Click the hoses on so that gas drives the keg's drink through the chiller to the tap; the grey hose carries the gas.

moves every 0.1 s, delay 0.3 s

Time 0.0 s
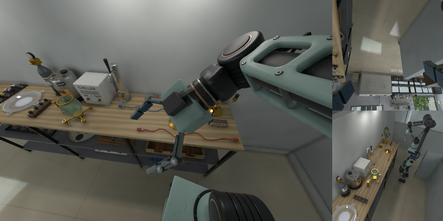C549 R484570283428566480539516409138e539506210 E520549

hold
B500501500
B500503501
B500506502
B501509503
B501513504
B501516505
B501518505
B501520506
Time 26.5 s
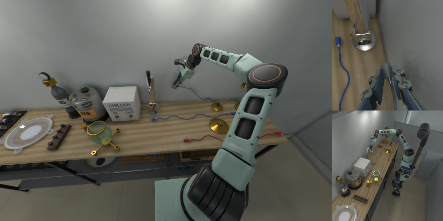C547 R516614421458588521487471595019e579550326 E495547

R480449495503498499500
R480449495504499499500
R479449495504499499500
R480449495504499499500e482485497
R480450494504498499500
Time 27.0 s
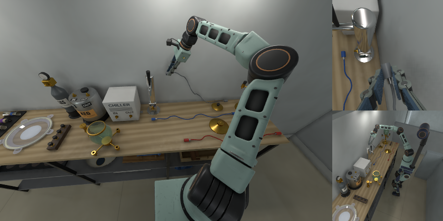C547 R506586419459587526484465592019e571537322 E495547

R480451490504498499500
R479453483504498499500
R479459473500499499500
R481467463495499499500
R483476456491497498500
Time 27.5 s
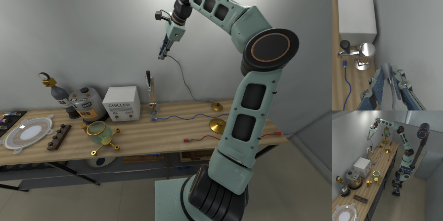C547 R494559414460586531480459589019e561528319 E495547

R485483450489497498500
R487490448488497498500e497492490
R488493446488497498500
R489495446487497498500
R489495446487497498500
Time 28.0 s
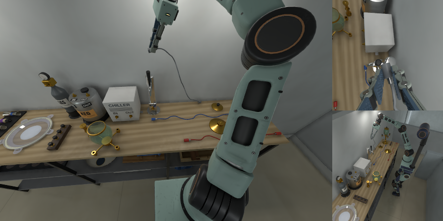C547 R484544389462591517475472593019e554518310 E495547

R488495446487497498500
R488495446487497498500e498495491
R488494445487497498500e498495492
R489494446487498498500e498495491
R489494446487498498500e498494491
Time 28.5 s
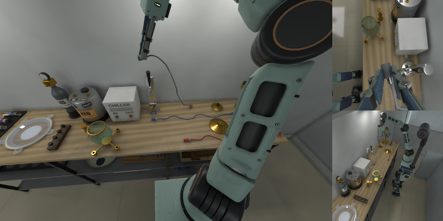C547 R478541362465594497470492595019e553514304 E495547

R488494446487497498500
R488495447487497498500
R486495447487497498500
R481496449487497498500
R475497454489497498500
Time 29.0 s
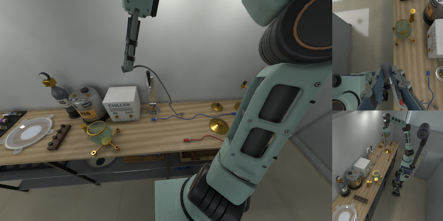C547 R471537329470591472465517592019e552510296 E495547

R469500466497495498500
R467503481507493498500
R466504492513492499500
R466505499516492499500
R468506506517491499500
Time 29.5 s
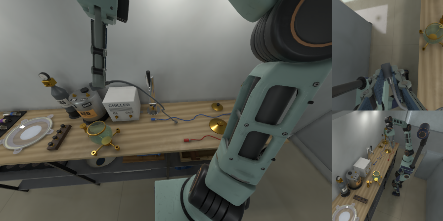C547 R457536309478590462458527587019e543507294 E495547

R468506509517491499500
R468506511517491499500
R468507512517492499500
R468507512517492499500
R469506512517491499500
